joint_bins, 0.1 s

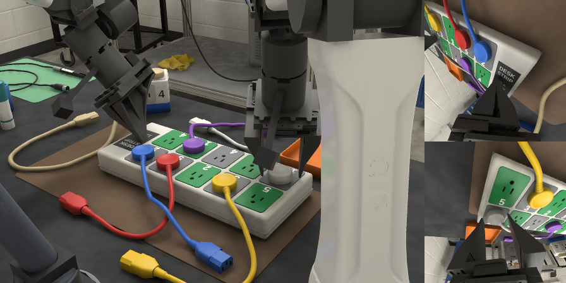R joints 40 13 104 46 93 10, 333 -71 57, 26 15 -95, -50 87 0, 49. L joints 5 -6 134 32 59 15, 309 180 50, 26 -54 -80, 0 83 -56, 0. Camera -189 -368 419, 69 55 -47, 61 -79 -4

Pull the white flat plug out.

128 128 128 128 127 129 80 128 128 128 128 128 128 0
